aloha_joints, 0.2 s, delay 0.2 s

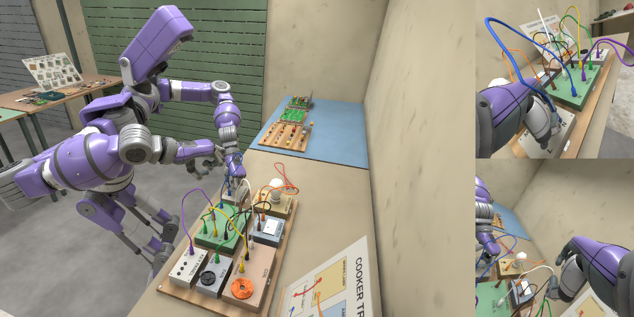R joints 129 123 -81 130 114 -46 -20, 365 -386 296, 44 14 -89, 82 35 46, 13, tips 18 27 106, 17 67 107, 7 44 75, -10 40 66. L joints 114 16 -107 103 67 -31 42, 411 -155 54, -20 -19 -96, -49 87 -6, 0, tips 18 -36 105, 19 -53 108, 7 -45 63, -10 -43 56. Torso joints 402. Base. Camera 394 -999 694, 5 86 -50, 100 -5 1
[1.986, 0.281, -1.867, 1.796, 1.177, -0.547, 0.738, 0.00, 0.018, -0.036, 0.105, 0.019, -0.053, 0.108, 0.007, -0.045, 0.063, -0.010, -0.043, 0.056, 2.258, 2.151, -1.406, 2.268, 1.997, -0.795, -0.356, 0.14, 0.018, 0.027, 0.106, 0.017, 0.067, 0.107, 0.007, 0.044, 0.075, -0.010, 0.040, 0.066, 0.402, 0.000, 0.000, 0.000]

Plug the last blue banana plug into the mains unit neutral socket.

[1.953, 0.278, -1.880, 1.785, 1.142, -0.542, 0.745, 0.00, 0.019, -0.047, 0.100, 0.022, -0.042, 0.101, 0.007, -0.045, 0.063, -0.010, -0.042, 0.056, 2.257, 2.147, -1.404, 2.264, 1.997, -0.796, -0.354, 0.14, 0.017, 0.027, 0.106, 0.018, 0.067, 0.107, 0.007, 0.044, 0.075, -0.010, 0.040, 0.066, 0.401, 0.000, 0.000, 0.000]
